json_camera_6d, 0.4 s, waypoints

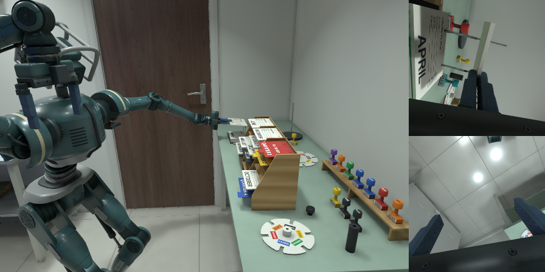R -339 -46 610, 4 94 33, 33 -33 88, 110. L 159 -91 1657, 100 7 2, 7 -94 -33, 4. Base. Camera 594, -4 -94 -33
{"right": {"position": [-0.339, -0.046, 0.610], "rotation": [-0.942, -0.075, 0.326, 0.332, -0.328, 0.884], "gripper": 0.110}, "left": {"position": [0.159, -0.091, 1.657], "rotation": [0.004, -0.334, 0.943, 0.074, -0.940, -0.333], "gripper": 0.004}, "base": [0.000, 0.000, 0.000]}

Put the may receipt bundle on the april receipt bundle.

{"right": {"position": [-0.339, -0.046, 0.610], "rotation": [-0.942, -0.076, 0.326, 0.332, -0.328, 0.885], "gripper": 0.110}, "left": {"position": [0.164, -0.088, 1.658], "rotation": [0.004, -0.332, 0.943, 0.067, -0.941, -0.332], "gripper": 0.000}, "base": [0.000, 0.000, 0.000]}
